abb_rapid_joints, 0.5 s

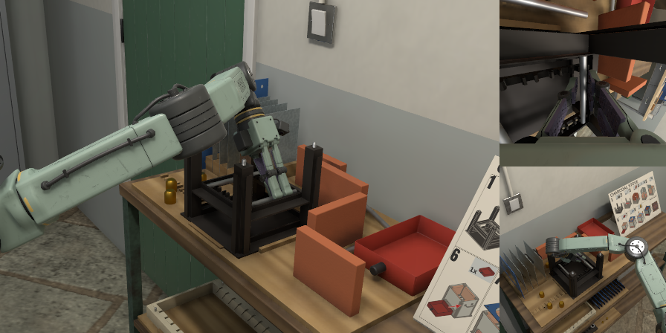R joints 28 115 -104 77 -89 111 44, 804 -46 98, -4 -62 -79, -5 -79 62, 17. Torso joints 605. Base. Camera 60 -813 600, 61 69 -39, 76 -64 4
MoveAbsJ [27.6,115.1,-104.2,76.7,-88.6,111.1,44.3], vmax, fine, tool0;
g_MoveTo 17.0;
Set_torso [604.7];
Set_base [0.0,0.0,0.0];

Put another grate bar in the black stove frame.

MoveAbsJ [24.7,116.9,-103.0,73.3,-87.0,113.5,43.0], vmax, fine, tool0;
